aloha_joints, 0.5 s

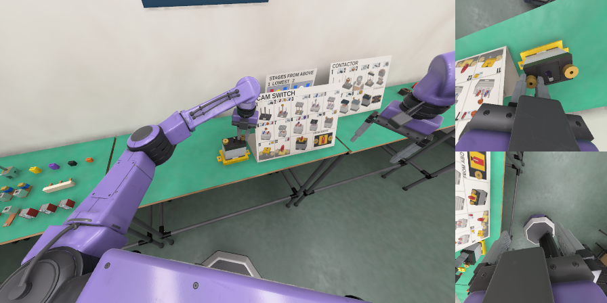R joints 148 60 46 97 76 118 -153, 480 -361 258, 0 0 -100, -64 -76 0, 94. L joints 87 8 104 59 -57 -124 -89, 596 23 124, 0 0 -100, 3 100 0, 22. Torso joints 727. Base. Camera 126 12 587, 63 10 -77, 16 -99 0
[1.512, 0.137, 1.810, 1.031, -0.989, -2.161, -1.551, 0.23, 2.585, 1.055, 0.796, 1.692, 1.324, 2.064, -2.663, 1.00, 0.727, 0.000, 0.000, 0.000]

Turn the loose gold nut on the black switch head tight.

[1.556, 0.148, 1.734, 1.032, -0.946, -2.104, -1.056, 0.39, 2.587, 1.054, 0.796, 1.691, 1.325, 2.066, -2.665, 1.00, 0.726, 0.000, 0.000, 0.000]
